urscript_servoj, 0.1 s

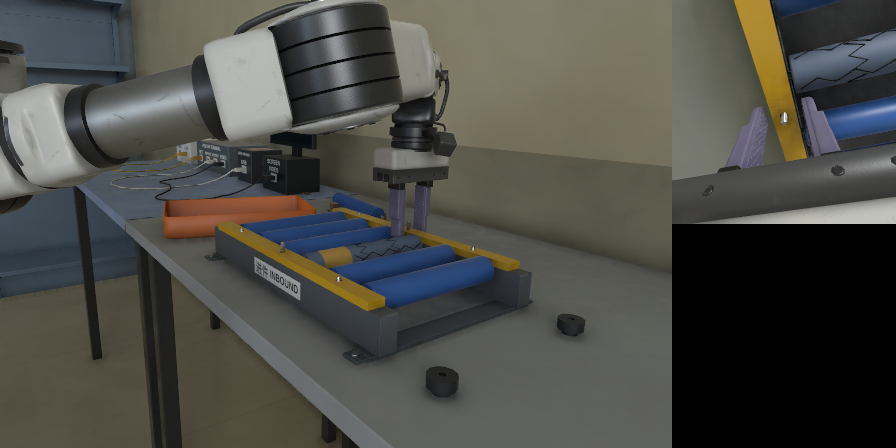R joints 42 103 -88 92 103 -92 -47, 781 39 861, 0 -1 -100, -99 -12 0, 35. Torso joints 504. Base. Camera 342 -560 1043, 45 86 -24, 89 -46 2
servoj([0.7397, 1.8050, -1.5439, 1.6025, 1.7972, -1.6018, -0.8245])
rq_move(173)
set_torso([0.504])
set_base([0.000, 0.000, 0.0000])

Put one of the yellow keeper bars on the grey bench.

servoj([0.7384, 1.8051, -1.5436, 1.6016, 1.7974, -1.6025, -0.8242])
rq_move(231)
